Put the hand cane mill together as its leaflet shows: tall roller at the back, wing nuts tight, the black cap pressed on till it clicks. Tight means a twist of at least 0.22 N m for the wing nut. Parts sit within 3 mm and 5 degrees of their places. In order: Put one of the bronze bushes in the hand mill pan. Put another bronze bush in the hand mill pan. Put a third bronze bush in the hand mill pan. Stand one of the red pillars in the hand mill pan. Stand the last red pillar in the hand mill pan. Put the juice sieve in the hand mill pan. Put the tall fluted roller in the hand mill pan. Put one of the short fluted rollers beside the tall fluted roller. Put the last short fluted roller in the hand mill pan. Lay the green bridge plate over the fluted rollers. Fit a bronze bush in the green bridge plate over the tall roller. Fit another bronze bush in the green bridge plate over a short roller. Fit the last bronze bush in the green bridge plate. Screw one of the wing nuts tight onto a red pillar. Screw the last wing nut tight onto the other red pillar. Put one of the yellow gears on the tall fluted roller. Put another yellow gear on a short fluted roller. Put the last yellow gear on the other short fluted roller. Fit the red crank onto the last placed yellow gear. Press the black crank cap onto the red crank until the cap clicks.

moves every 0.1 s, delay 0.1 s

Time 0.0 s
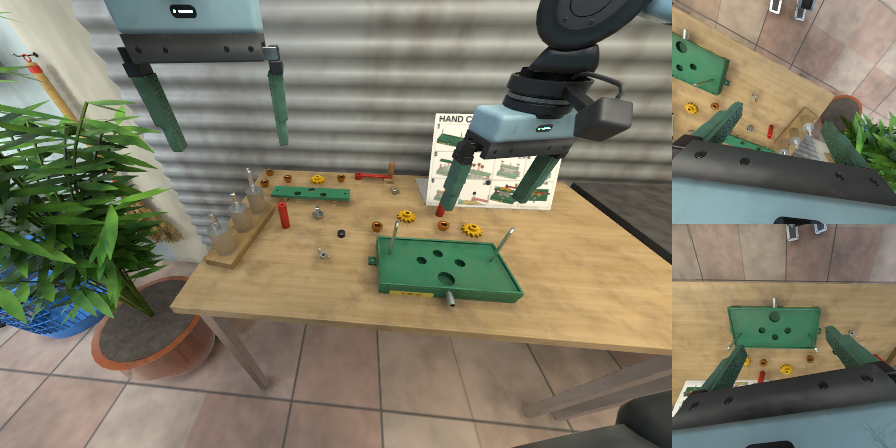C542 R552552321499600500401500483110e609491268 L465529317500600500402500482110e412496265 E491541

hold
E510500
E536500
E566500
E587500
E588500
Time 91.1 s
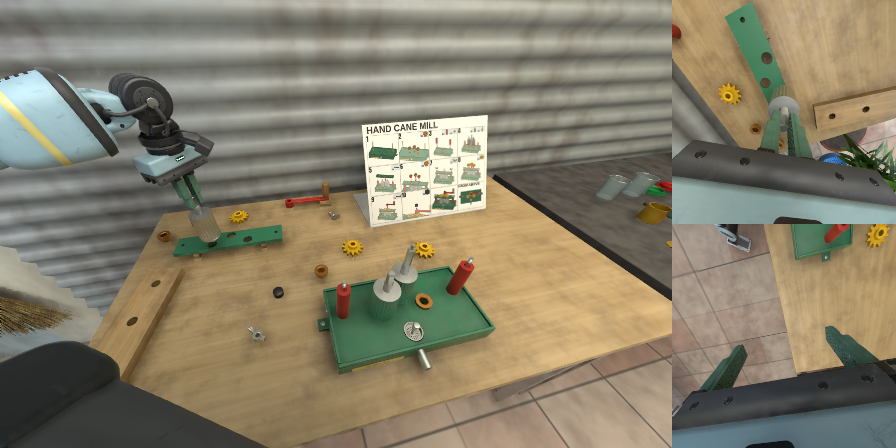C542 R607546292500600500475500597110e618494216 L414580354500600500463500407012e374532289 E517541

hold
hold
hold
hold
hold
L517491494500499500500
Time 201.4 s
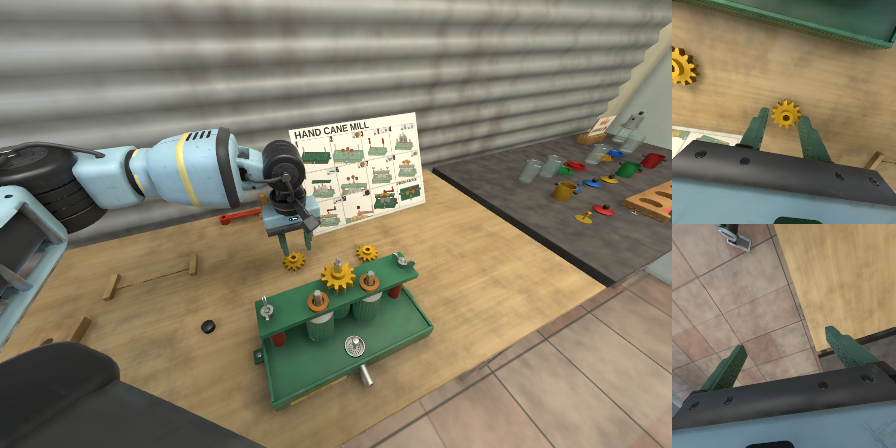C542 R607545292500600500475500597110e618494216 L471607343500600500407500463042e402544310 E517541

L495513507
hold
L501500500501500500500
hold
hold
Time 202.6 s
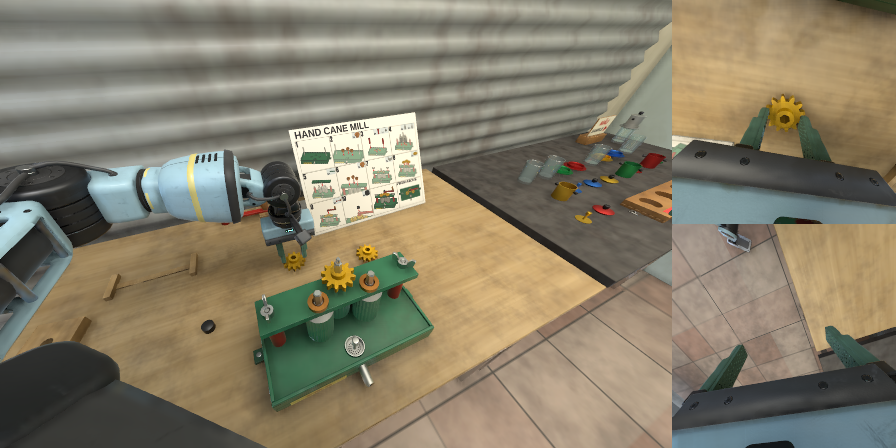C542 R607545292500600500475500597110e618494216 L469616344500600500407500464042e401548309 E517541

hold
hold
L500500500500500500460
L500500500500500500460
L500500500500500500460
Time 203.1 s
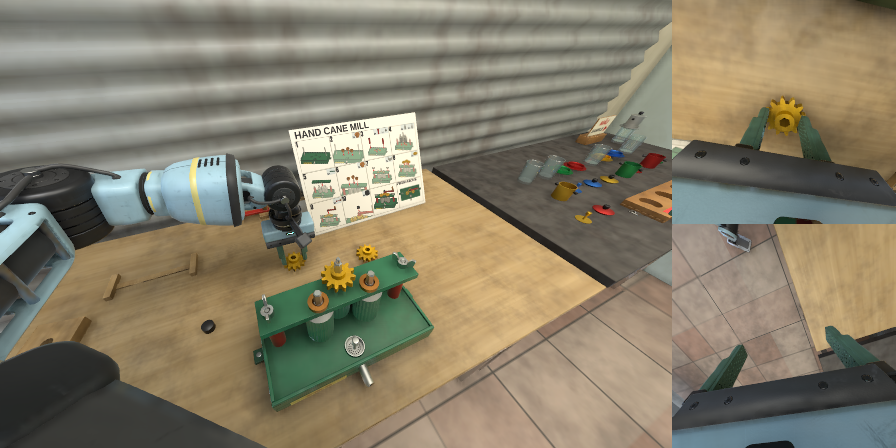C542 R607545292500600500475500597110e618494216 L469617344500600500407500464025e401548310 E517541

L500500500500500500472
hold
hold
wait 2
L502483495
L505466488
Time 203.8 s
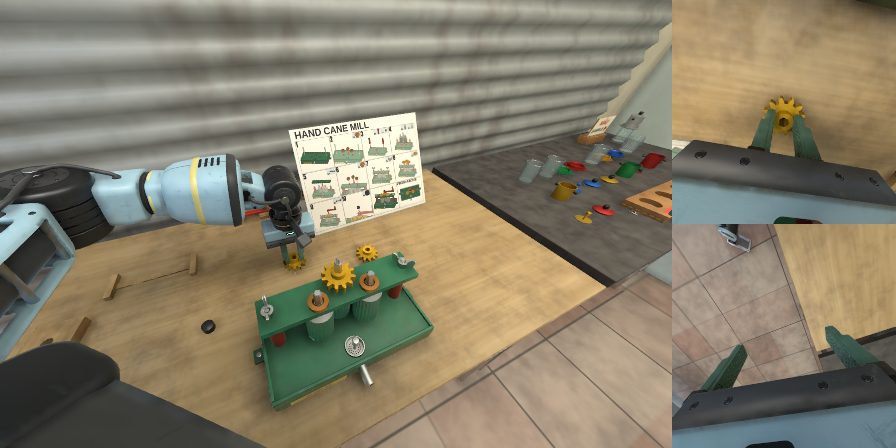C542 R607545292500600500475501597110e618494216 L469614343500600500407500464025e401547309 E517541

L510454477e499477499
L514450468e501474499
L516448464500501500500e504474500
L515449464e505476499
L515450463e509474499
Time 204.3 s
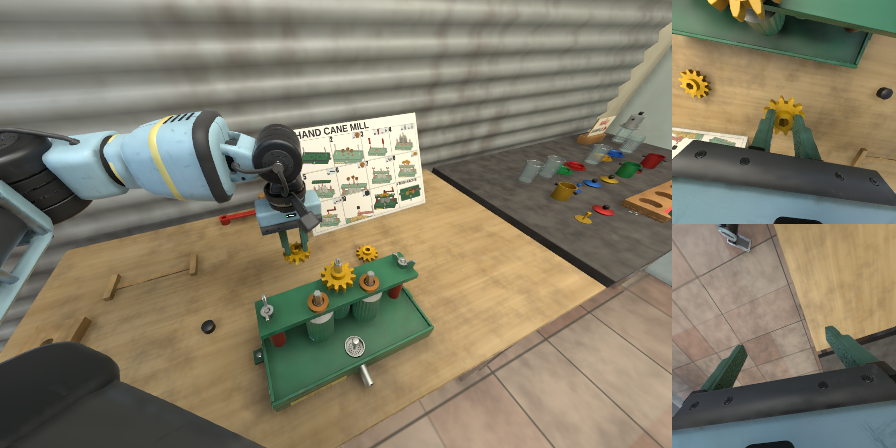C542 R607545292500600499475501597110e618494216 L477588327500600501406501465025e401534309 E517541

L516448463499501500500
L517451461
L518457459
L520478454
L521500454e523488503
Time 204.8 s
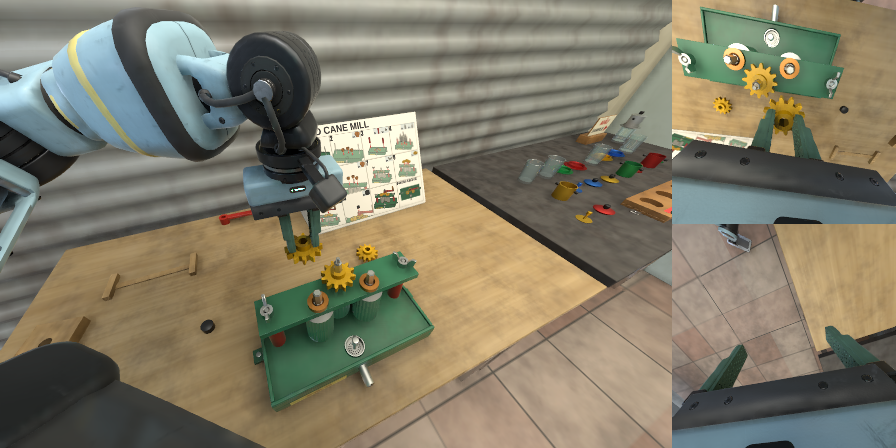C542 R607545292500600500475500597110e618494216 L487565305500600500406500466025e410520309 E517541

L514517470e515498504
L506523488
L501517497
hold
hold
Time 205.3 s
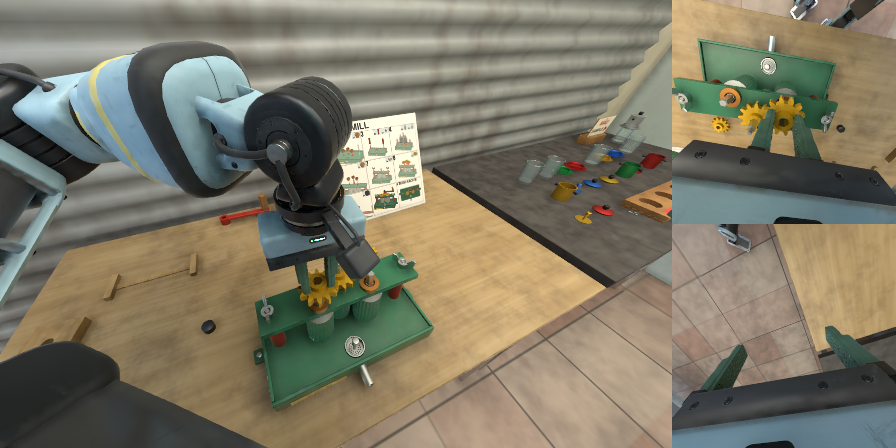C542 R607546292500600500475501597110e618494216 L491573297500600500406500466025e415522310 E517541

hold
hold
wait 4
L500501500
L499503500501501500500
L499504500
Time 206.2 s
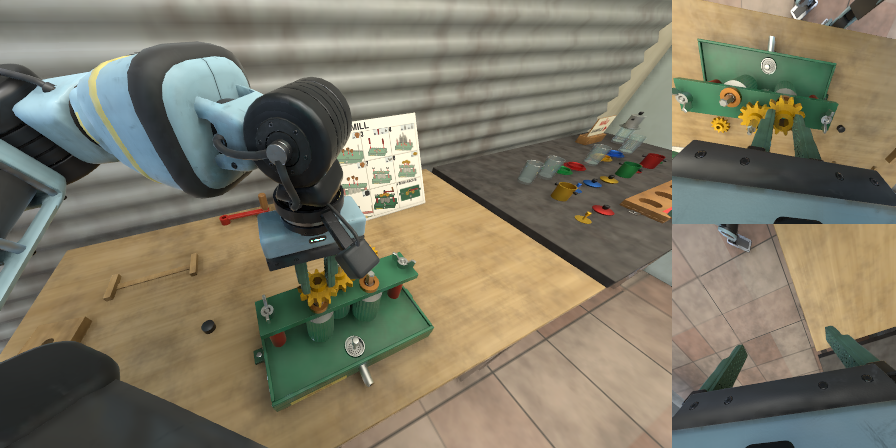C542 R607546292500600500475500597110e618494216 L490574297500600500406500466025e414523310 E517541

L500503500
L500502500
L500502500
L500503500
L500504500
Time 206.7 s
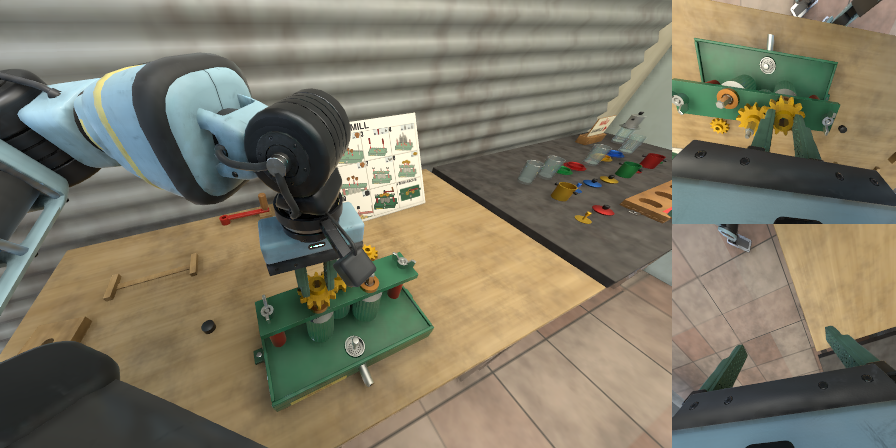C542 R607546292500600500475500597110e618494216 L490576297500600500406500467025e414524311 E517541

L500505500
L500505501
L500505501
L500505500
L500505500
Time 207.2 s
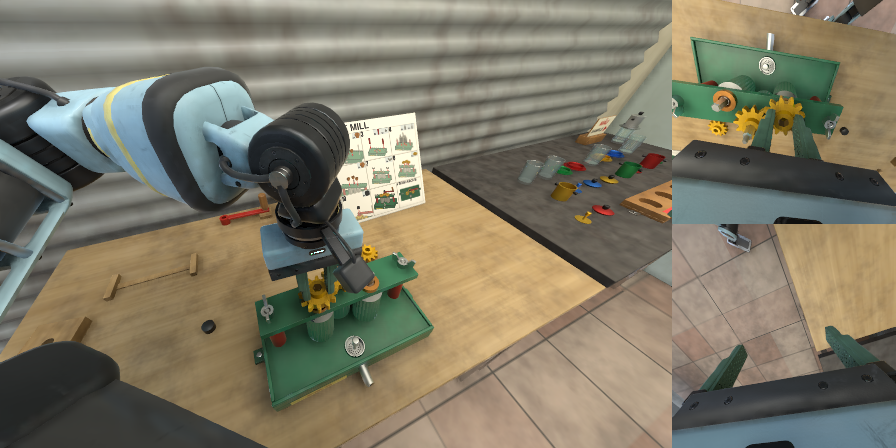C542 R607546292500600500475500597110e618494216 L490579297500600500406500467025e414525311 E517541

L500505500
L500505500
L500504500
L500503500500500500513
hold
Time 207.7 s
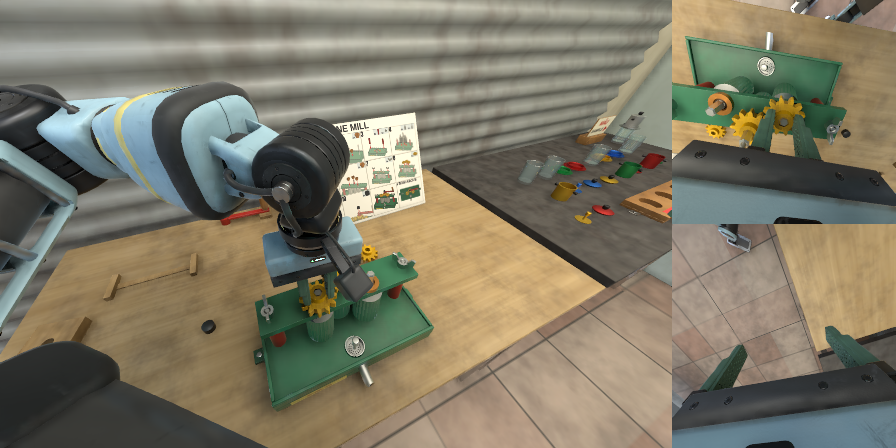C542 R607546292500600500475500597110e618494216 L490581297500600500406500467026e414527312 E517541

hold
hold
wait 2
L500483500
L502467503500500500504e503482495
L509463516e508482496
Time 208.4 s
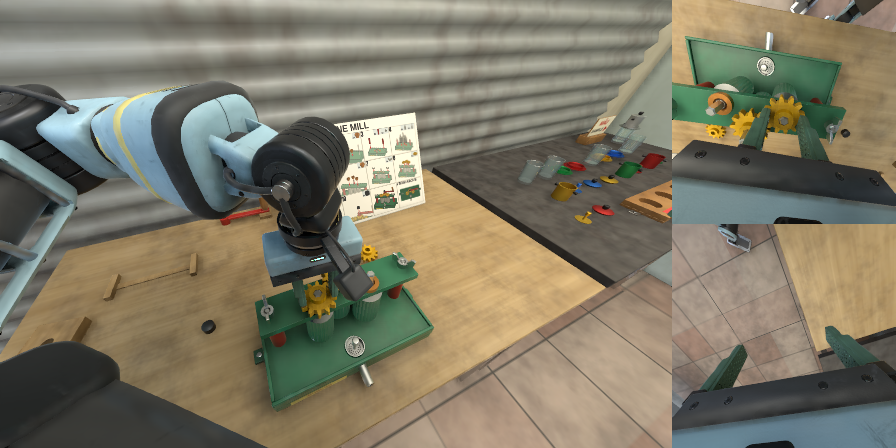C542 R607546292500600500475500597110e618494216 L490576297500600500406501467039e415523310 E517541

L516468531e514488499
L522485544e520495502
L526505550
L525524548
L522536542
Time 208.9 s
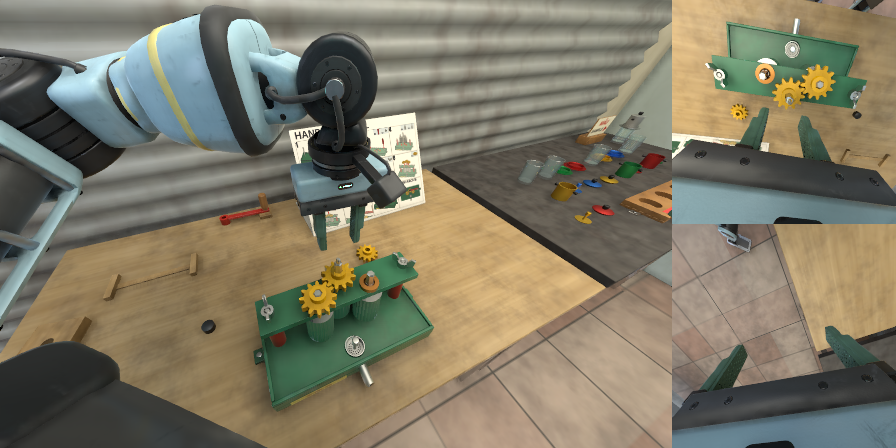C542 R607546292500600500475500597110e618494216 L502570320500600500406500467042e425523312 E517541

L520544539
L519547538
L519548537
L519547536
L518547536
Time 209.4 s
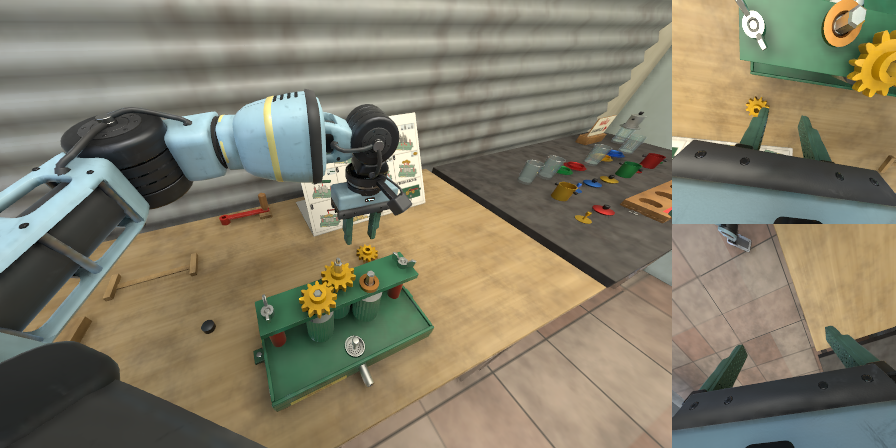C542 R607545292500600500475500597110e618494216 L511592339500600500406500467042e439537316 E517541

L517546535500500500500
L513537526
L508527516
L504515507
hold
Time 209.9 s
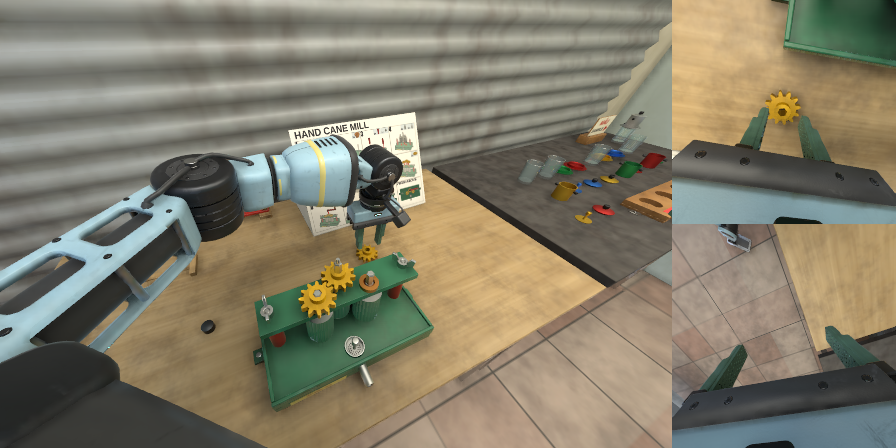C542 R607545292500600500475500597110e618494216 L517611353500600499406499467042e451548314 E517541

hold
L500500500501500500500
hold
hold
hold
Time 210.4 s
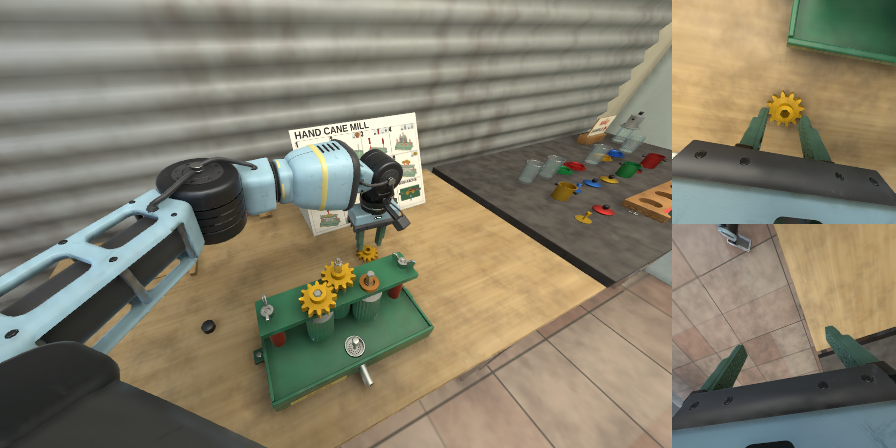C542 R607545292500600500475500597110e618494216 L518612353500600500406500467042e451548314 E517541

L500506500
L500512499
L500513498
L500510499
L500505500
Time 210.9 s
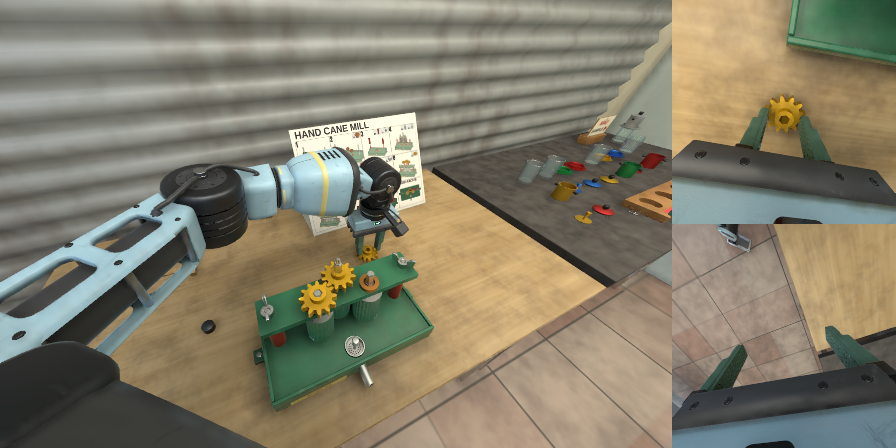C542 R607545292500600500475500597110e618494216 L517617352500600500406500467042e451550314 E517541

hold
hold
L500500500500500500460
L500500500500500500460
L500500500500500500463
hold
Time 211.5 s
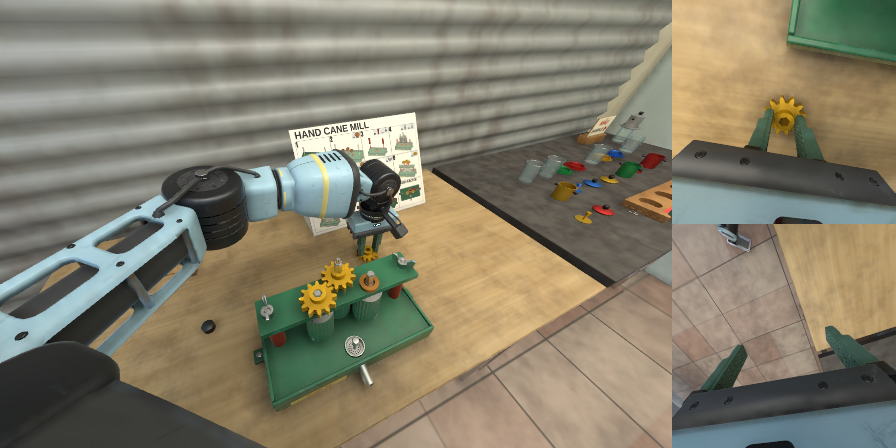C542 R607545292500600500475500597110e618494216 L517617352500600500406500467026e451550314 E517541

hold
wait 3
L500484495500498500500e495487501
L499466489500496500500
L497452480500492499500
L495449471499488500500
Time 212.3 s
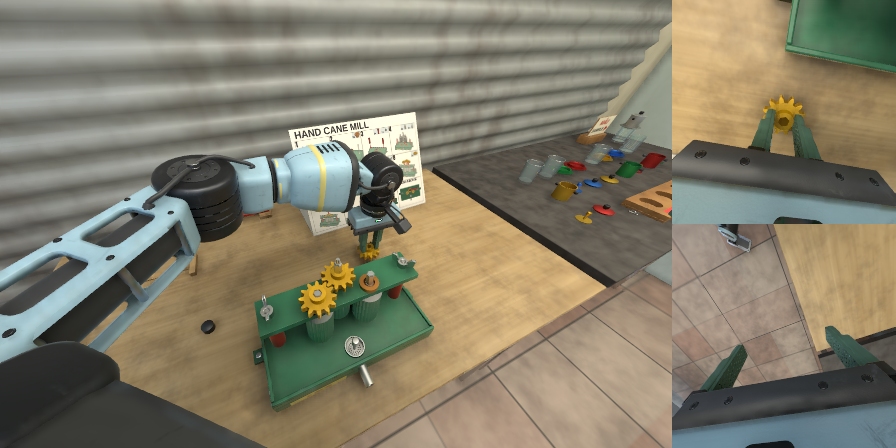C542 R607545292500600500475500597110e618494216 L517607349500600500407500462025e447543315 E517541

L494446468500487500500
L495447467500487500500
L495447466499486500500
L494449464499486500500
L493456457500487500500e489469493
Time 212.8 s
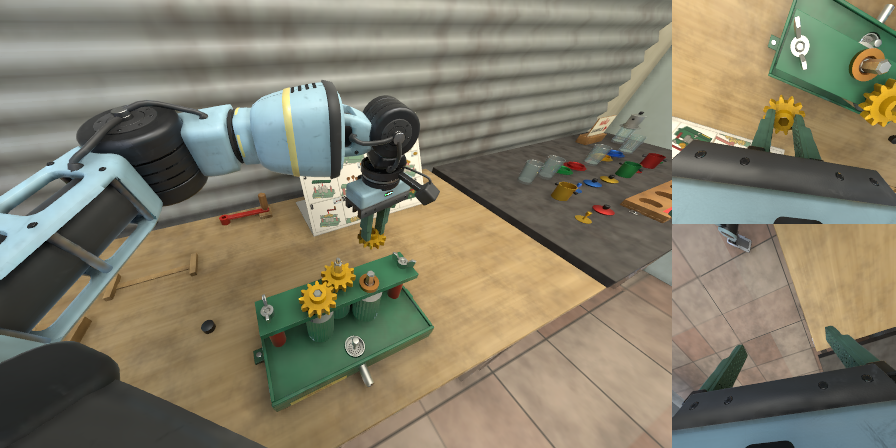C542 R607545292500600500475500597110e618494216 L515576329501600500421501438025e439527314 E517541

L493465451500487501500
L493481451499488501500
L493497457499490500500
L496513475499494500500
L499521492
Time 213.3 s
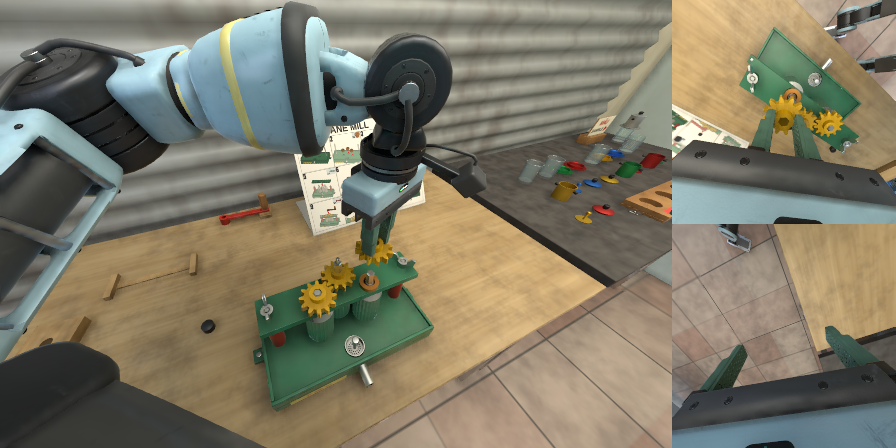C542 R607545292500600500475500597110e618494216 L512569307500600501434500425025e435519312 E517541

L500516499
hold
hold
hold
hold
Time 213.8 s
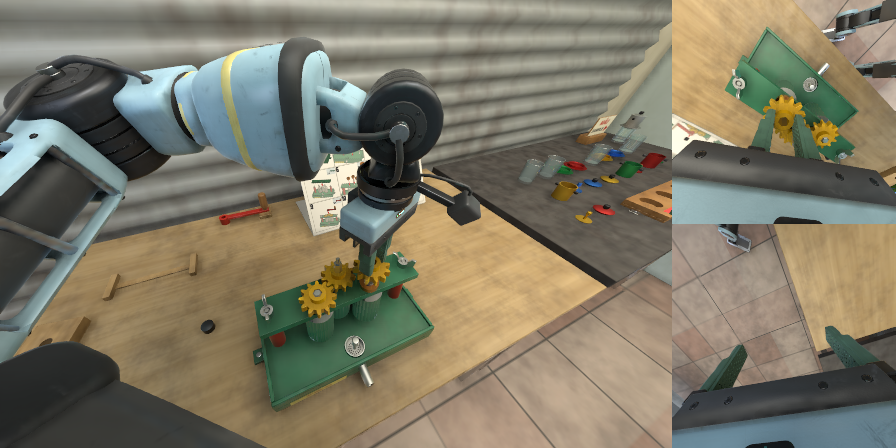C542 R607545292500600500475500597110e618494216 L512573306500600500434500424025e435521312 E517541

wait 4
L500501500
L500503501
L500504501
L501504500
L500503500
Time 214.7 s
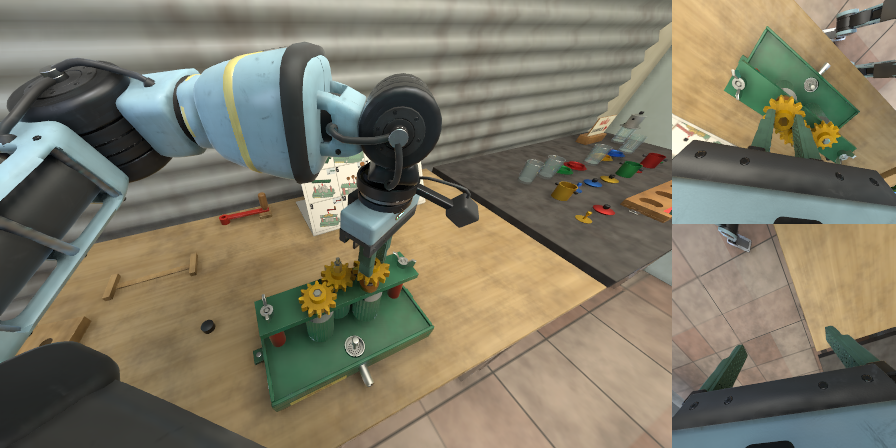C542 R607545292500600500475500597110e618494216 L512575307500600500434500424025e435522313 E517541

L500503500
L500503500
L500504499
L500505500
L500506500
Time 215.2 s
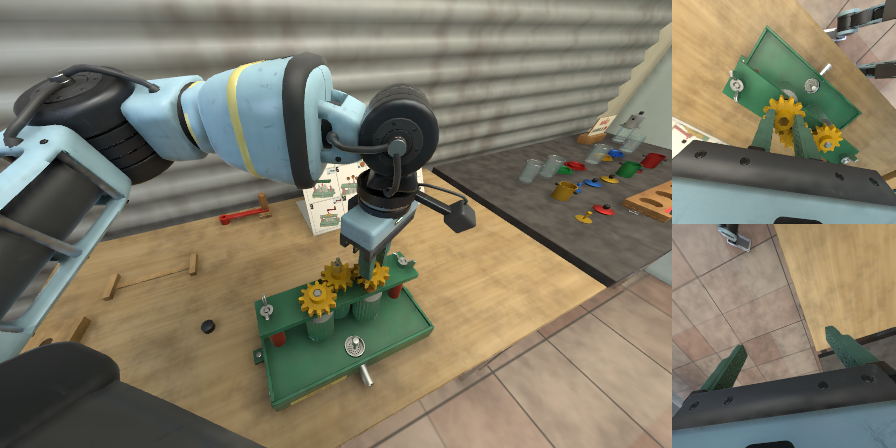C542 R607545292500600500475500597110e618494216 L512577307500600500434500424025e435523313 E517541

L500505500
L500505500
L500505500
L500505500
L500504500
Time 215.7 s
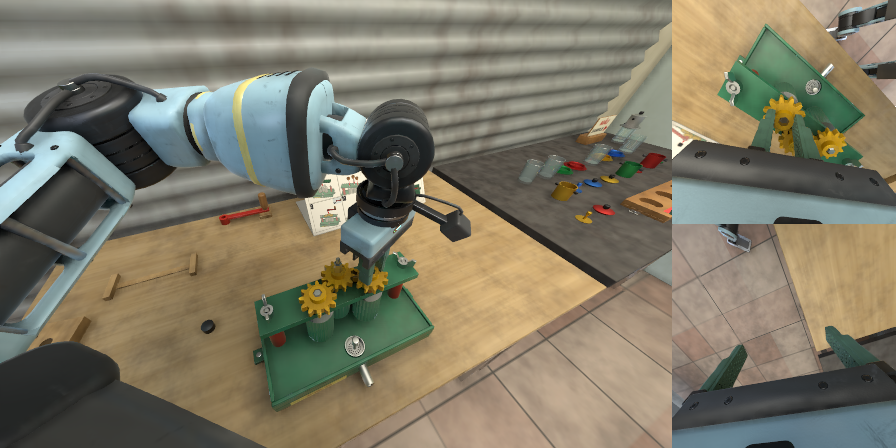C542 R607545292500600500475500597110e618494216 L512580307500600500435500424025e435525313 E517541

L500503500
L500502500500500499513
hold
hold
L500500500
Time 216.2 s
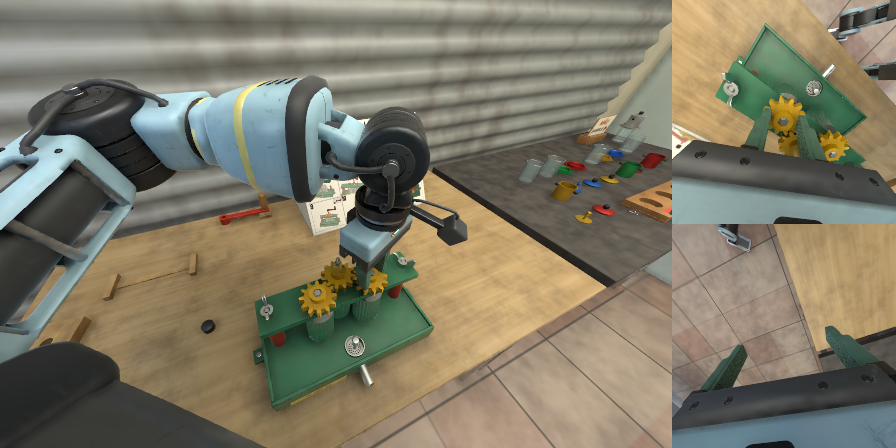C542 R607545292500600500475500597110e618494216 L512581307501600500434500424038e434526314 E517541

hold
hold
L499481501500498500500e499485496
L495464504500496500500e495478494
L480465516501492500500
L464478530500488501500
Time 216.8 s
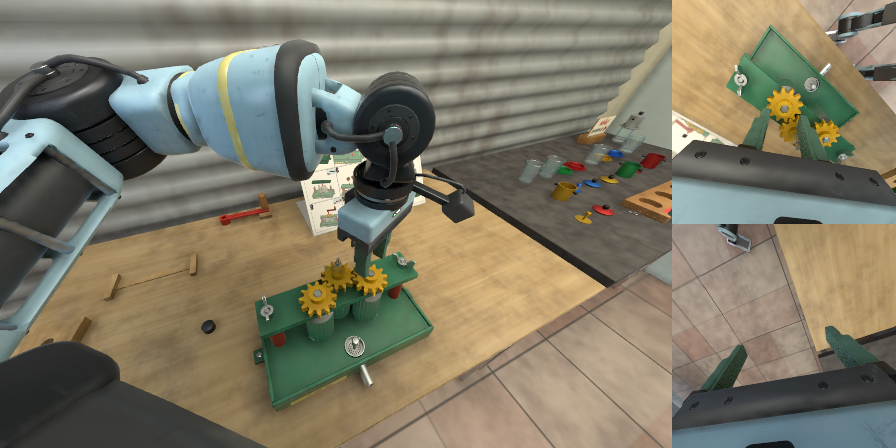C542 R607546292500600500475500597110e617494216 L505569312500600501442501419038e430520312 E517541

L454493539499486500500
L452507541500485500500
L452518540500485500500
L453523540500485500500e463514494
L454525540500485500500
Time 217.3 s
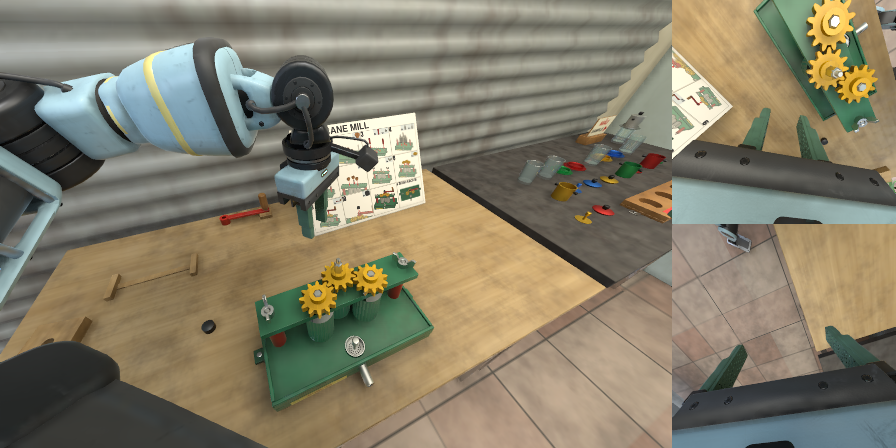C542 R607546292500600500475500597110e618494216 L482575331501600500464500407038e408526309 E517541

L454524540500485500500
L454525540500485501500
L454524540501486501500
L454524539501486500500e482510493
L453525540500485500500
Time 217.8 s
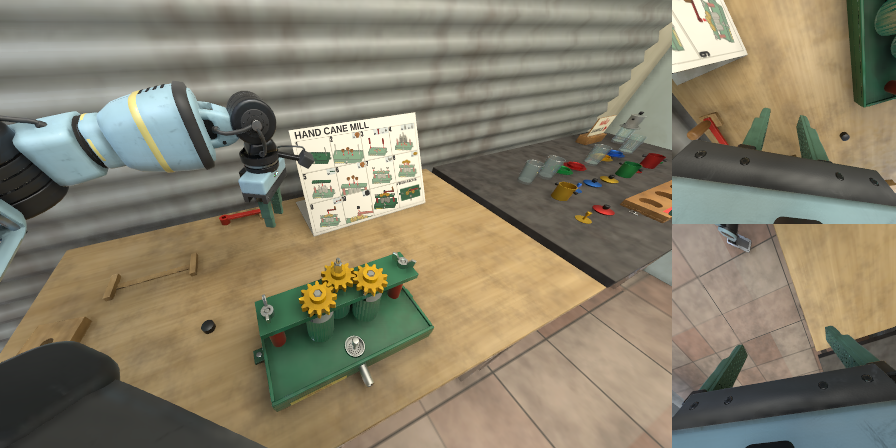C542 R607545292500600500475500597110e618494216 L456588353500600500492500400038e394534305 E517541

L454524540500485500500
L454525540501485500500
L454525540501485500500
L454525540500485500500
L458522537500487500500
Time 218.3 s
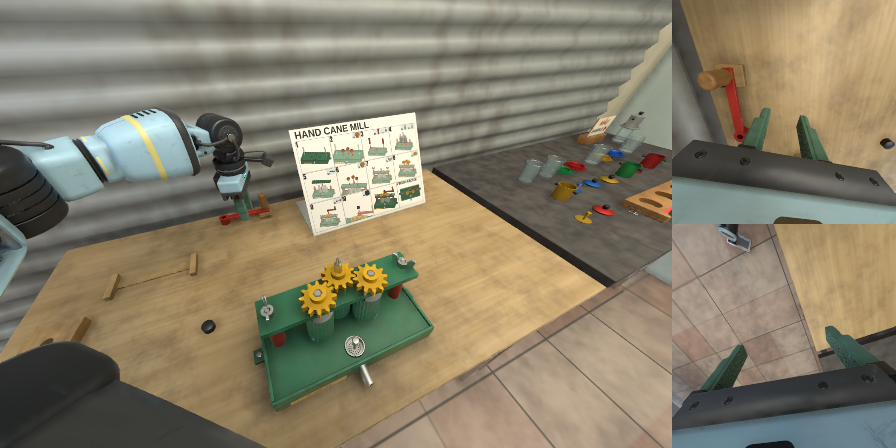C542 R607545292500600500475500597110e618494216 L427603376501600499523499403038e394541306 E517541

L462521534501488501500
L469519529501490501500
L478517521501492500500
L488512513
L496505506501499500500
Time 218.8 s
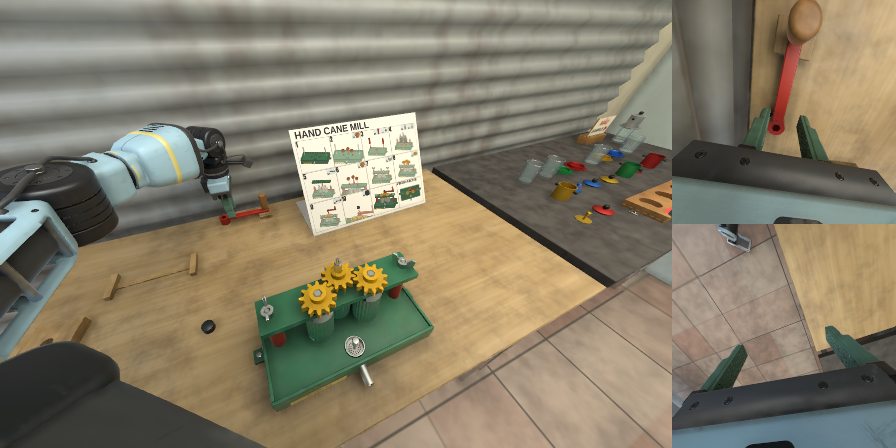C542 R607545292500600500475500597110e618494216 L413612387500600500537500407038e404548311 E517541

hold
hold
hold
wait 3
L501501500
L502508500
